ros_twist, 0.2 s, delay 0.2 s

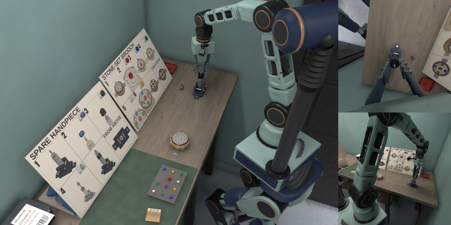R 483 -21 970, 0 0 -100, 55 84 0, 27. Camera -383 925 1914, 55 -47 -69, -66 -76 0

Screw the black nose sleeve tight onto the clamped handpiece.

twist: {linear: {x: 0.001, y: 0.001, z: -0.001}, angular: {x: 0.00, y: -0.01, z: -2.02}}
gripper: {position: 0.000}
